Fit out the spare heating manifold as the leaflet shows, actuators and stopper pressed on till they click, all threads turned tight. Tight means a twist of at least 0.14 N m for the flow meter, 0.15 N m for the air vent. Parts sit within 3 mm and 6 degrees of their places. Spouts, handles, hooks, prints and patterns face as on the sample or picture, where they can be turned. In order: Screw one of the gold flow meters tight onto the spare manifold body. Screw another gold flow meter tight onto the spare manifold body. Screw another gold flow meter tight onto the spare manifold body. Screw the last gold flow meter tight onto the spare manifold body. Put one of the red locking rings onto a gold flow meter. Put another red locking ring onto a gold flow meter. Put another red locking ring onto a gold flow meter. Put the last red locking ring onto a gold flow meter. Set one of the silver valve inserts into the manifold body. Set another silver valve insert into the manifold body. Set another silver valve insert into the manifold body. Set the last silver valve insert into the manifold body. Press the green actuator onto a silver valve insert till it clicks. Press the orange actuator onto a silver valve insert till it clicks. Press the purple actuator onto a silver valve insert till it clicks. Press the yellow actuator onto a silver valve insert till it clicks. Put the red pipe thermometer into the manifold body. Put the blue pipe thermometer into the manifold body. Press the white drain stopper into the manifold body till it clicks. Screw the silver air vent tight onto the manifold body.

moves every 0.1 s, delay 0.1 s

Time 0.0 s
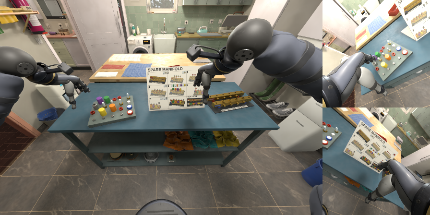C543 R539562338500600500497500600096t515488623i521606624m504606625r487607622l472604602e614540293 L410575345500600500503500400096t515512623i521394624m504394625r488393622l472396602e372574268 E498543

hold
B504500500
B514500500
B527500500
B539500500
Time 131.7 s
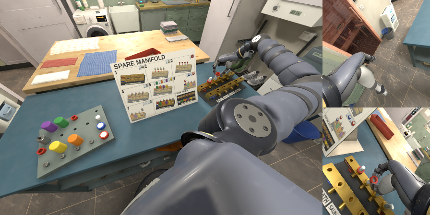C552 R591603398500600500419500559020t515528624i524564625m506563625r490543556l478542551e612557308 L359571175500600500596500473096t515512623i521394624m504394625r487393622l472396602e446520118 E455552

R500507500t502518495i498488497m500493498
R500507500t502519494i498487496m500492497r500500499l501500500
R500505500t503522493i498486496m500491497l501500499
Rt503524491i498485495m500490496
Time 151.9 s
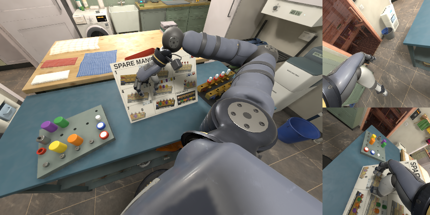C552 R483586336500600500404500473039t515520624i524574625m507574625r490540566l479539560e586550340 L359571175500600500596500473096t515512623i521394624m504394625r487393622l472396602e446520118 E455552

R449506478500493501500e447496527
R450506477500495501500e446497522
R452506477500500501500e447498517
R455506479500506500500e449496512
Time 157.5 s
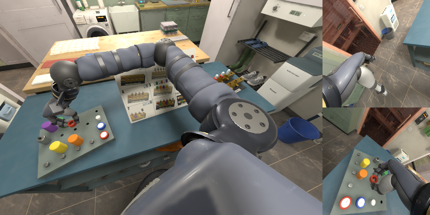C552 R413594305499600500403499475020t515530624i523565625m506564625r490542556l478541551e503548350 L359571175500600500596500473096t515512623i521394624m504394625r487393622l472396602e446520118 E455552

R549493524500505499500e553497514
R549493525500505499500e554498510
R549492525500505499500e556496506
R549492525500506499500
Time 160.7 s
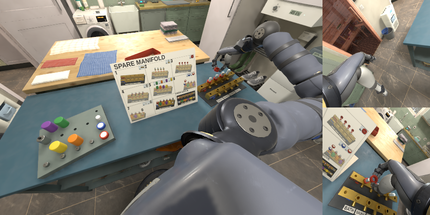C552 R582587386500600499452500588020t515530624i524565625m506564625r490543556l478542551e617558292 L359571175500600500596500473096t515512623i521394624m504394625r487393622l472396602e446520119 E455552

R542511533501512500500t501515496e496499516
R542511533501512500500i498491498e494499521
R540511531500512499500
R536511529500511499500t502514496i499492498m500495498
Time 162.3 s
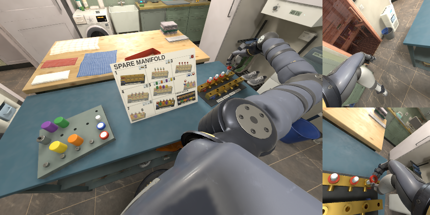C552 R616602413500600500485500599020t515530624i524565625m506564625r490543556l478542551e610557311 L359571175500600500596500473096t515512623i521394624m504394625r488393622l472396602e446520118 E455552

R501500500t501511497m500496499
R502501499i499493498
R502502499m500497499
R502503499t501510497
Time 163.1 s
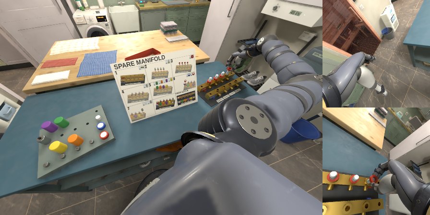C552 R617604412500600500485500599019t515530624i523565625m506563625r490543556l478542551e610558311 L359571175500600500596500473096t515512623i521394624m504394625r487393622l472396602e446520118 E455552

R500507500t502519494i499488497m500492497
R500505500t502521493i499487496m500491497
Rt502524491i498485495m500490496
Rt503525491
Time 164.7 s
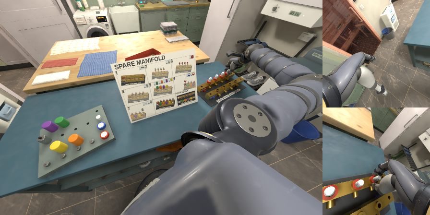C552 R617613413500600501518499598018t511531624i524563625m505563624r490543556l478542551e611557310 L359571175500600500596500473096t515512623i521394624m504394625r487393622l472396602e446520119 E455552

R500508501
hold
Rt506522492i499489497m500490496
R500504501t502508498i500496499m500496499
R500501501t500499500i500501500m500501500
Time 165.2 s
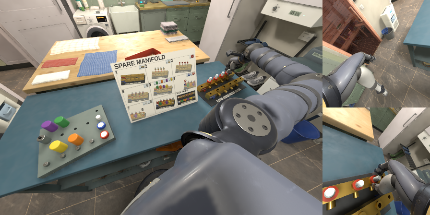C552 R617612413500600501520499598018t511530624i524564625m505563624r490543556l478542551e611556310 L359571175500600500596500473096t515512623i521394624m504394625r487393622l472396602e446520119 E455552

R500499501t500498500i499502500m500502500
R500496500t500498500i499504500m500503500
R500491500t500497500i500505500m500504500
R499484499t503491500i500508500m500507500r500498504l501498502
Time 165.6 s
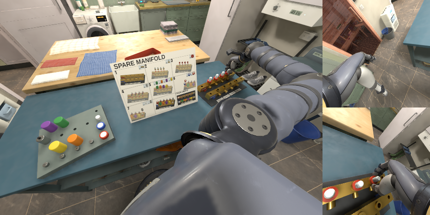C552 R617611413500600500520500598025t510527624i523567625m505566625r490543556l478542551e611556309 L359571175500600500596500473096t515512623i521394624m504394625r488393622l472396602e446520118 E455552

R496475497t504493500i500506500m501507500r500499503l500499503
R492467494500499500500t504502501i500497501m501499501r500498509l501497508
R481465487500497500500t503511499i500495500m500496500
R469466479500496500500t501504500i500498500m500498500
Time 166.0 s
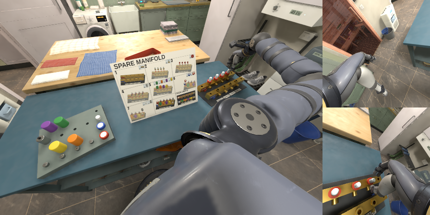C552 R614599411500600500519500598033t514523624i524570626m506570625r490541563l479539557e612554307 L359571175500600500596500473096t515512623i521394624m504394625r488393622l472396602e446520118 E455552

R462470473500495500500t501505499i500496499m500498499e507500482
R459476471500494500500t501512497i499492498m500494498r500500498l500501498e506502483
R457480470499493500500t500501500i500499500m500499500r500499500l500501500e506499482
R456483469499492501500t500506499i500497500m500497500r500500499l500501499e504497486
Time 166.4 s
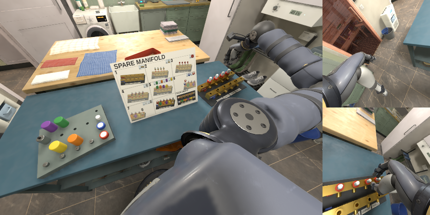C552 R597587399501600501511499599015t516534622i523563624m506565624r490541565l479539558e615553299 L359571175500600500596500473096t515512623i521394624m504394625r487393622l472396602e446520119 E455552

R456485468499491501500t499492502i501504501m500502502r500500502l500500501e504498486
R455485468499490501500e503500489
R455486468499490501500e502500493
R454487468499489501500m500501500e501502496
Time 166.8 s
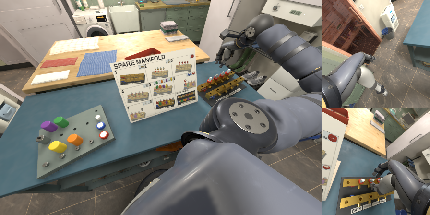C552 R578580385501600500498500600024t515528624i524567625m506567625r490540566l479539559e617552293 L359571175500600500596500473096t515512623i521394624m504394625r487393622l472396602e446520119 E455552

R453489470499488500500e501502500
R452489472500487501500e499500505
R451490474499487501500e497500513
R449490475499488501500
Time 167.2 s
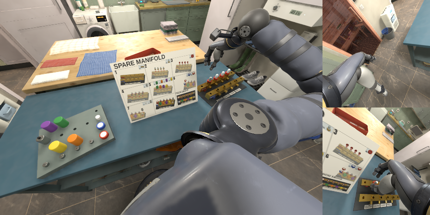C552 R558575372500600501480499598026t515526624i524567625m506567625r490540566l479539559e617552293 L359571175500600500596500473096t515512623i521394624m504394625r488393622l472396602e446520119 E455552

R448491478499488500500
R448492480499488500500
R448493481500488501500
R447493482500488501500e481499542
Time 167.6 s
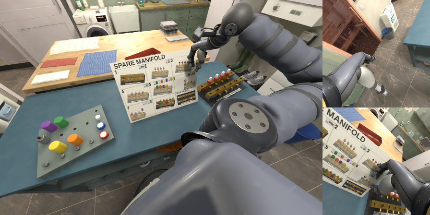C552 R539571364501600500465500594026t515526624i524567625m506567625r490540566l479539559e613550304 L359571175500600500596500473096t515512623i521394624m504394625r488393622l472396602e446520119 E455552

R447493483499489500500
R447495483499489500500
R447497482500489500500
R447497482500490500500
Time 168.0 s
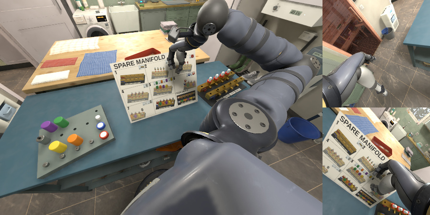C552 R513568355500600500448500585026t515526624i524567625m506567625r490540566l479539559e603549323 L359571175500600500596500473096t515512623i521394624m504394625r488393622l472396602e446520118 E455552

R447498481500491501500
R447501479500491501500
R449505477500492500500
R451508475500493500500e445499530
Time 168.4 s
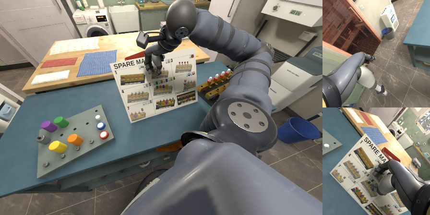C552 R493568348500600500438500578026t515526624i524567625m506567625r490540566l479539559e583549342 L359571175500600500596500473096t515512623i521394624m504394625r488393622l472396602e446520118 E455552

R453512473500494500500e445497524
R455515471500495500500
R457518469500497501500
R459521468500498501500
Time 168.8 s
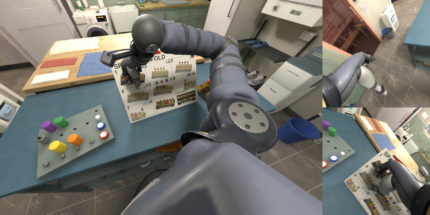C552 R470574334501600500430500572026t515526624i524567625m506567625r490540566l479539559e558548354 L359571175500600500596500473096t515512623i521394624m504394625r487393622l472396602e446520119 E455552

R460522467500498500500
R460522467500498500500
R460522467500498501500e442508496
R461522467e446507493
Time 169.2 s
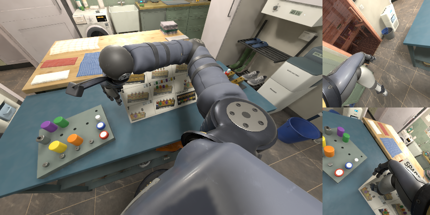C552 R452583320500600500428500570026t515526624i524567625m506567625r490540566l479539559e531551357 L359571175500600500596500473096t515512623i521394624m504394625r487393622l472396602e446520118 E455552

R461522468500498500500e446510488
R461523468500498500500e449511485
R463524469499498500500e454512482
R465521471e460512481
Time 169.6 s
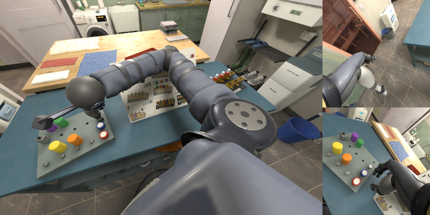C552 R435593306501600500427500568026t515526624i524567625m506567625r490540566l479539559e508555352 L359571175500600500596500473096t515512623i521394624m504394625r487393622l472396602e446520118 E455552

R470520475500499501500e467512482
R476519479e474508485
R482517485500499501500e481508487
R486514490
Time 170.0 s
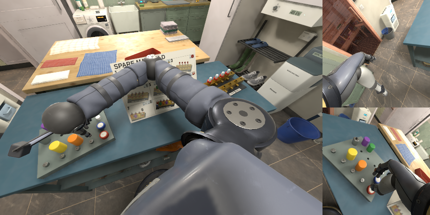C552 R424601296500600500426500567026t515526624i524567625m506567625r490540566l479539559e492560344 L359571175500600500596500473096t515512623i521394624m504394625r488393622l472396602e446520119 E455552

R493512495500499500500
R499510498
R501505500
hold
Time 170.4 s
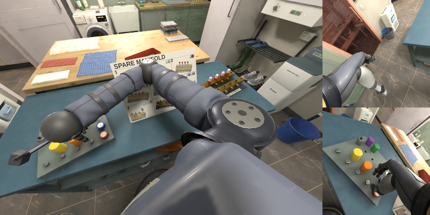C552 R420607293500600500425500566026t515526624i524567625m506567625r490540566l479539559e489563341 L359571175500600500596500473096t515512623i521394624m504394625r488393622l472396602e446520119 E455552

hold
R500505500
R500511500
R500517500
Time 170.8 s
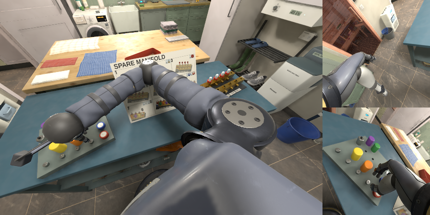C552 R420609294500600500425500566026t515526624i524567625m506567625r490540566l479539559e489564341 L359571175500600500596500473096t515512623i521394624m504394625r487393622l472396602e446520119 E455552

R500520500
R500520500
R501516500t500505500i500496500m500496500
R501512500m500495500
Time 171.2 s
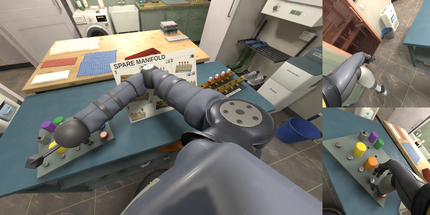C552 R420616293500600500425500566026t515526624i524567625m506567625r490540566l479539559e490568340 L359571175500600500596500473096t515512623i521394624m504394625r488393622l472396602e446520118 E455552

R500508500t500505500i500495500m500495500
R500504500t500504500i500495500m500495500
R500502500t500504500i500495500m500495500
Rt500504500i500495500m500495500
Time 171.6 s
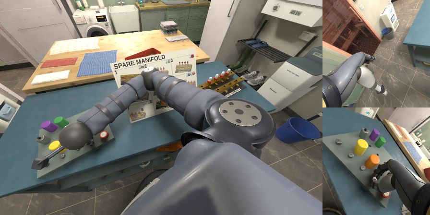C552 R420620293500600500425500566013t515533624i524561625m506560626r490540566l479539559e490570340 L359571175500600500596500473096t515512623i521394624m504394625r488393622l472396602e446520118 E455552

Rt500501500i499499500m500499500
Rt501505498i499498499m500498498r500500499
Rt501510496i499497498m500496497r500500497l500500498
R500499500t501512496i499495498m500495497l501500497
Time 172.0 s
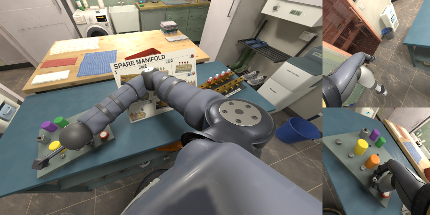C552 R420620293500600500425500566012t515533625i524560626m506559626r490540566l479539559e490571340 L359571175500600500596500473096t515512623i521394624m504394625r488393622l472396602e446520119 E455552

R500493500r500500497e499494501
R501486501t501510497r500500497l501501498e500489503
R505477504500499500500l500500498e504487506
R511471509500497500500r500500497l500500498e512484512
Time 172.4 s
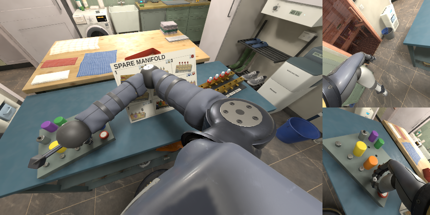C552 R421616294500600500425500566010t515534624i524560625m506558625r491540562l479540556e490569340 L359571175500600500596500473096t515512623i521394624m504394625r488393622l472396602e446520119 E455552

R523471518500494500500e527481520
R534473526500491500500r500500497l500501498
R540476531500490500500
R541478532499489500500
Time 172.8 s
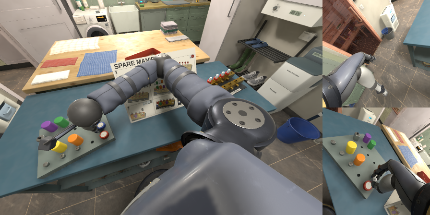C552 R430605301500600500420500559010t515534624i524560625m506558625r491540559l479540554e502561349 L359571175500600500596500473096t515512623i521394624m504394625r487393622l472396602e446520119 E455552

R541479532499489500500t500510497r499501498l500501498
R540479532500489500500e570486511
R541480532500489499500e573486505
R542480533500489499500r500502499e574487497
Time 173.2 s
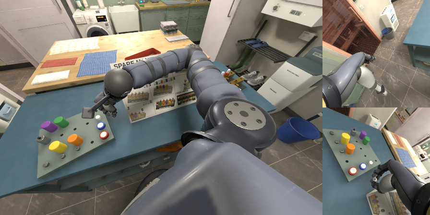C552 R449595316500600500410500544010t515534624i524560625m506558625r490541557l478541551e531556356 L359571175500600500596500473096t515512623i521394624m504394625r487393622l472396602e446520118 E455552

R542481533500490500500
R542482532500490500500
R544485530500492500500
R547488527500494500500
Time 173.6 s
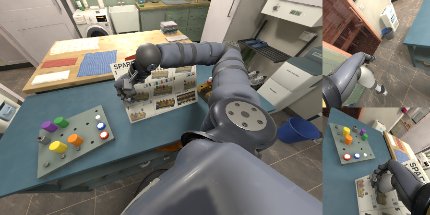C552 R465588329500600500405500531010t515534624i524560625m506558625r490543556l478541551e562552353 L359571175500600500596500473096t515512623i521394624m504394625r488393622l472396602e446520118 E455552

R550493524500496499500
R552496521
R552498519500500500500
R553500518500502500500e547499453
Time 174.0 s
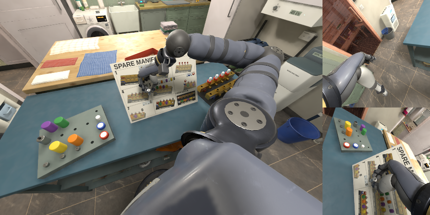C552 R489584340500600500403500525010t515534624i524560625m506558625r490543556l478541551e589550338 L359571175500600500596500473096t515512623i521394624m504394625r487393622l472396602e446520118 E455552

R554502517500503499500
R553504517500504500500
R553506517500505500500
R553507516500506499500e523501453
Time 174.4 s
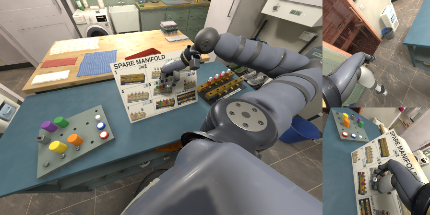C552 R509585347499600500404499529010t515534624i524560625m506558625r490543556l478541551e608549316 L359571175500600500596500473096t515512623i521394624m504394625r487393622l472396602e446520118 E455552

R553508516500507499500e518504456
R553509516500508499500e514504459
R552510517500508499500e511504464
R551511518500508500500e507504470
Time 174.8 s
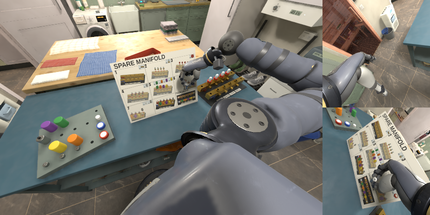C552 R536588355500600500409500541010t515534624i524560625m506558625r490543556l478541551e616550296 L359571175500600500596500473096t515512623i521394624m504394625r488393622l472396602e446520118 E455552

R551511518500508500500e504504475
R552511518500509499500e503504479
R552511519500509499500e502504485
R551512518500508499500e501504490
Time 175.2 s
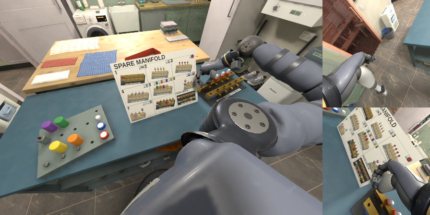C552 R558594363500600500415500552010t515534624i524560625m506558625r490543556l478541551e618553285 L359571175500600500596500473096t515512623i521394624m504394625r488393622l472396602e446520118 E455552

R548512517500508499500e500506494
R545512517500508500500
R539512515500507500500
R533513512500506499500
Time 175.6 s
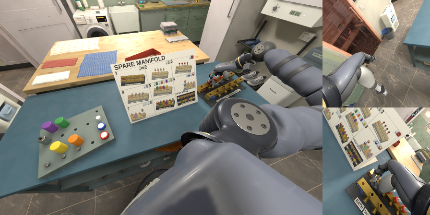C552 R578600370499600500421500562010t515534624i524560625m506558625r490543556l478541551e618556282 L359572175500600500596500473096t515512623i521394624m504394625r487393622l472396602e446520118 E455552

R525512509501504499500i499494498m500496499
R518512506501503499500
R509510503
R503508501
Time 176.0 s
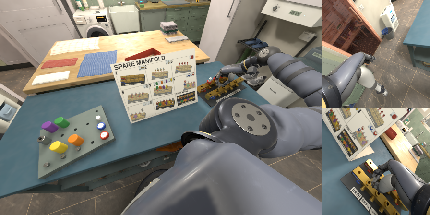C552 R588605373500600500425500566010t515534624i524559625m506559625r490543556l478541551e618557282 L359572175500600500596500473096t515512623i521394624m504394625r488393622l472396602e446520118 E455552

R500506500
R500503500
R499501500
hold
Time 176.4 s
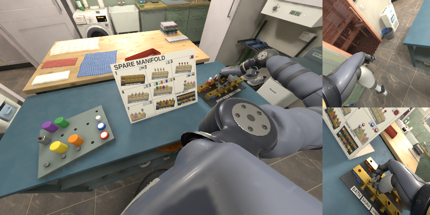C552 R589608374500600500425500566010t515534624i524559625m506559625r490543556l478541551e618558282 L359572175500600500596500473096t515512623i521394624m504394625r487393622l472396602e446520118 E455552

hold
R500500500
Rt501511497m499494498
R500501500t502513496i499493498m499494497
R500502500t502514496i499492498m499493497
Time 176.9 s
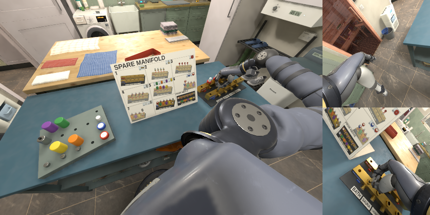C552 R589608374500600500425500566009t515535624i524559625m506558625r490543556l478541551e618558282 L359572175500600500596500473096t515512623i521394624m504394625r487393622l472396602e446520118 E455552

R500503500
R500504500i498492497
R500505500
R500506500
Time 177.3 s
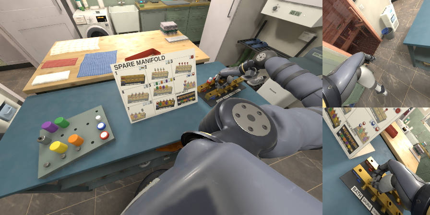C552 R589609374500600500425500566009t515535624i524559625m505558625r490543556l478541551e618559282 L359572175500600500596500473096t515512623i521394624m504394625r488393622l472396602e446520118 E455552

hold
hold
hold
R501506499t502521492i498489496m500491496
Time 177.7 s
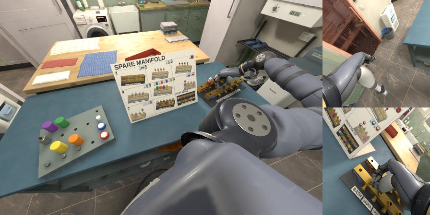C552 R589610374500600501425500566008t515535624i524559625m505557625r490543556l478541551e618559282 L359572175500600500596500473096t515512623i521394624m504394625r488393622l472396602e446520119 E455552

R501508499t502525489i498487495m500489495
R501508499t502526489i497486495
hold
Rm500488495
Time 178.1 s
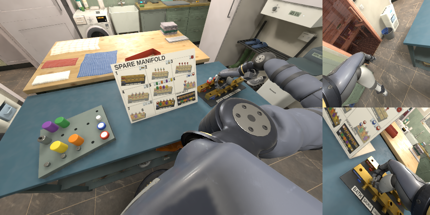C552 R589610374500600501425499566007t514536623i524559625m505558625r490543556l478541551e618559282 L359572175500600500596500473096t515512623i521394624m504394625r487393622l472396602e446520119 E455552

hold
Rt502519493i498488496m500491496
R501504500t501506498i500496499m500497499
R500501500t500499500i500501500m500501500
R500500500t500498500i500502500m500502500
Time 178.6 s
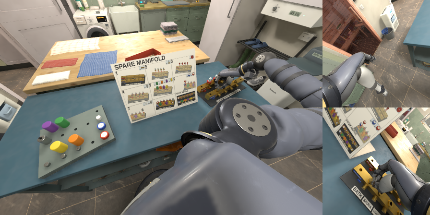C552 R589610374500600501425500566008t514536624i524560626m505558625r490543556l478541551e618559282 L359572175500600500596500473096t515512623i521394624m504394625r487393622l472396602e446520119 E455552

R501499500t500497500i499503500m500503500
R502494499i500503500m500503500
R502489498
R501491498
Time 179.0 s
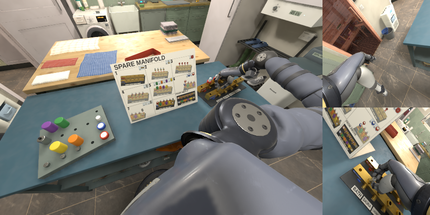C552 R589609373500600500425500566016t514532624i524564626m505562625r490543556l478541551e618559282 L359572175500600500596500473096t515512623i521394624m504394625r488393622l472396602e446520118 E455552

Rt500499500m500501500r500499502l500499501
Rm501501500r500497503l501497503
Rt501502501i500495500m501496500r500498510l501498508
Rt501503501i500494500
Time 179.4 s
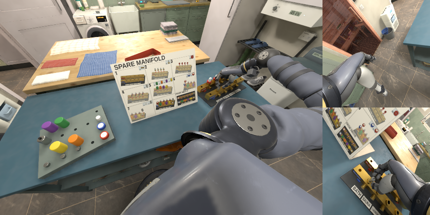C552 R589607373500600500425500566017t514532624i524564626m505563625r490541558l478540552e618558281 L359572175500600500596500473096t515512623i521394624m504394625r488393622l472396602e446520118 E455552

Rt501504501i500494500m500495500
Rt500505500i500494500m500495500
Rt500505500i500494500m500495500
Rt500506500i500493500m500495500
